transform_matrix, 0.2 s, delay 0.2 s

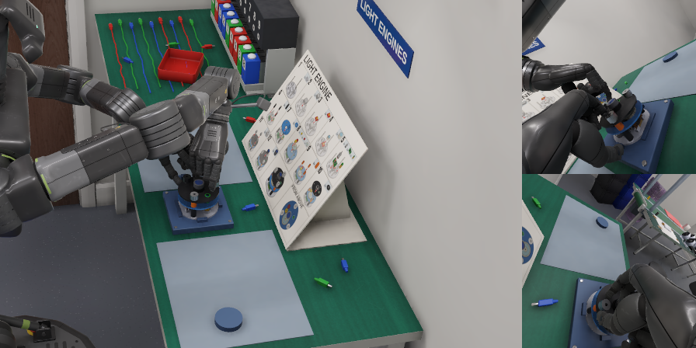R 517 -21 85, 0 0 -100, -40 -91 0, 12, tips 16 28 125, 15 67 126, 7 43 68, -9 40 61, -22 40 54. L 463 25 61, 36 -40 -84, -56 63 -54, 29, tips 15 -16 124, 15 -77 125, 6 -44 74, -10 -40 66, -21 -39 60. Base. Camera 164 -1469 1246, 24 76 -60, 97 -25 8
right matrix: 0.915 -0.405 -0.002 0.517 -0.405 -0.915 -0.003 -0.021 0.000 0.003 -1.000 0.085; gripper: 0.012; thumb: 0.016 0.028 0.125; index: 0.015 0.067 0.126; middle: 0.007 0.043 0.068; ring: -0.009 0.040 0.061; little: -0.022 0.040 0.054
left matrix: -0.744 -0.561 0.362 0.463 -0.668 0.629 -0.397 0.025 -0.005 -0.538 -0.843 0.061; gripper: 0.029; thumb: 0.015 -0.016 0.124; index: 0.015 -0.077 0.125; middle: 0.006 -0.044 0.074; ring: -0.010 -0.040 0.066; little: -0.021 -0.039 0.060
base: 0.000 0.000 0.000

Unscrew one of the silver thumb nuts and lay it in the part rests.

right matrix: 0.720 -0.694 -0.004 0.519 -0.694 -0.720 0.002 -0.021 -0.005 0.001 -1.000 0.086; thumb: 0.015 0.028 0.125; index: 0.015 0.066 0.126; middle: 0.007 0.043 0.070; ring: -0.010 0.040 0.066; little: -0.021 0.039 0.060
left matrix: -0.743 -0.567 0.356 0.463 -0.669 0.632 -0.392 0.025 -0.003 -0.529 -0.849 0.058; gripper: 0.026; thumb: 0.015 -0.017 0.124; index: 0.015 -0.073 0.125; middle: 0.006 -0.044 0.075; little: -0.021 -0.040 0.059
